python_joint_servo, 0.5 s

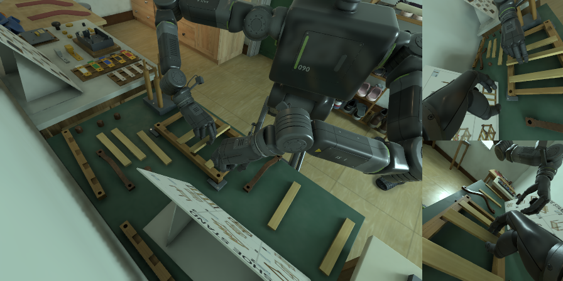R joints 16 92 -43 121 137 -30 -84, 319 -274 65, 12 24 -96, 33 91 27, 21, tips 15 28 124, 23 64 125, 6 65 125, -10 43 56, -22 42 51. L joints 74 5 -69 84 74 -69 -11, 444 -147 141, -1 0 -100, -12 99 0, 35, tips 15 -22 124, 24 -72 126, 6 -72 125, -10 -41 66, -21 -39 60. Torso joints 254. Base. Camera 793 -97 635, -63 -21 -75, -39 92 7
right.servo_j([0.272, 1.611, -0.755, 2.117, 2.387, -0.522, -1.465])
right.gripper.move(0.021)
right.move_thumb(0.015, 0.028, 0.124)
right.move_index(0.023, 0.064, 0.125)
right.move_middle(0.006, 0.065, 0.125)
right.move_ring(-0.010, 0.043, 0.056)
right.move_little(-0.022, 0.042, 0.051)
left.servo_j([1.286, 0.090, -1.205, 1.472, 1.299, -1.213, -0.191])
left.gripper.move(0.035)
left.move_thumb(0.015, -0.022, 0.124)
left.move_index(0.024, -0.072, 0.126)
left.move_middle(0.006, -0.072, 0.125)
left.move_ring(-0.010, -0.041, 0.066)
left.move_little(-0.021, -0.039, 0.060)
torso.move(0.254)
base.move(0.000, 0.000, 0.000)

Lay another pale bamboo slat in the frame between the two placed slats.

right.servo_j([0.268, 1.590, -0.761, 2.095, 2.389, -0.532, -1.466])
right.gripper.move(0.007)
right.move_thumb(0.016, 0.040, 0.121)
right.move_index(0.023, 0.059, 0.123)
right.move_middle(0.006, 0.059, 0.123)
right.move_ring(-0.011, 0.043, 0.056)
right.move_little(-0.021, 0.042, 0.051)
left.move_index(0.024, -0.073, 0.126)
left.move_little(-0.021, -0.040, 0.059)
